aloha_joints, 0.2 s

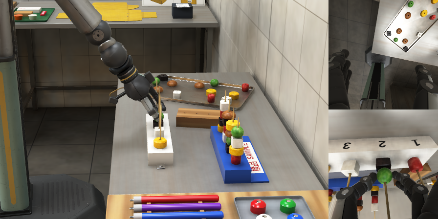R joints 61 98 -113 94 -5 2 1, 391 -642 82, 54 -2 -84, 8 100 3, 28, tips 0 -21 145, 23 106 126, 0 25 148, -23 33 146. L joints 126 1 -109 92 -70 35 -89, 483 -54 405, 0 0 -100, 0 -100 0, 126, tips 0 76 145, 23 -74 147, 0 -74 147, -23 -74 147. Torso joints 852. Base. Camera 111 -2166 717, 18 91 -37, 98 -19 0
[2.193, 0.024, -1.906, 1.609, -1.227, 0.610, -1.556, 1.00, 0.000, 0.076, 0.145, 0.023, -0.074, 0.147, 0.000, -0.074, 0.147, -0.023, -0.074, 0.147, 1.071, 1.702, -1.978, 1.634, -0.089, 0.034, 0.020, 0.22, 0.000, -0.021, 0.145, 0.023, 0.106, 0.126, 0.000, 0.025, 0.148, -0.023, 0.033, 0.146, 0.852, 0.000, 0.000, 0.000]

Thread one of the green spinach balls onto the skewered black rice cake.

[2.193, 0.023, -1.906, 1.607, -1.227, 0.610, -1.557, 1.00, 0.000, 0.076, 0.145, 0.023, -0.074, 0.147, 0.000, -0.074, 0.147, -0.023, -0.074, 0.147, 1.071, 1.702, -1.977, 1.633, -0.090, 0.034, 0.021, 0.29, 0.000, -0.028, 0.145, 0.023, 0.106, 0.126, 0.000, 0.030, 0.148, -0.023, 0.033, 0.147, 0.852, 0.000, 0.000, 0.000]
